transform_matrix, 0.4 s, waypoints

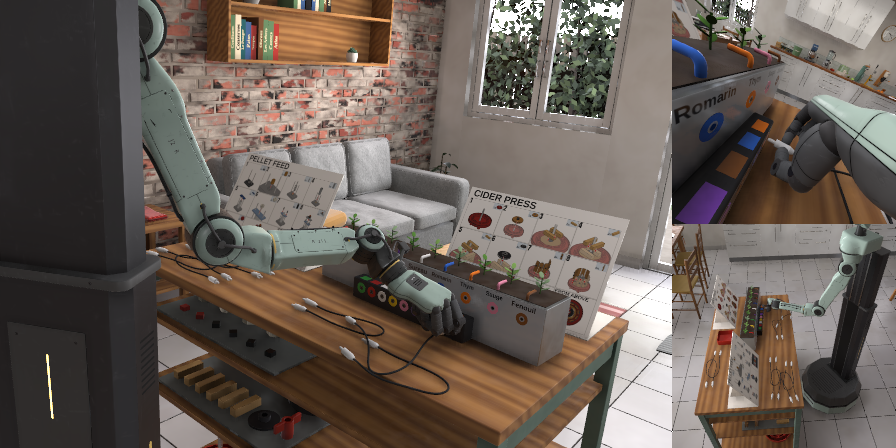R 344 -580 876, 11 -35 -93, -55 -80 24, 0, tips 25 42 128, 24 68 131, 8 54 75, -14 52 67. Base. Camera -909 -567 1468, 94 18 -28, 20 -98 5
matrix: 0.831 -0.546 0.106 0.344 -0.482 -0.802 -0.352 -0.580 0.277 0.242 -0.930 0.876; gripper: 0.000; thumb: 0.025 0.042 0.128; index: 0.024 0.068 0.131; middle: 0.008 0.054 0.075; ring: -0.014 0.052 0.067
base: 0.000 0.000 0.000

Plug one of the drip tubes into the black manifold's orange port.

matrix: 0.871 -0.477 0.120 0.352 -0.417 -0.845 -0.334 -0.585 0.261 0.241 -0.935 0.877; thumb: 0.026 0.050 0.125; index: 0.026 0.061 0.127; middle: 0.008 0.054 0.076
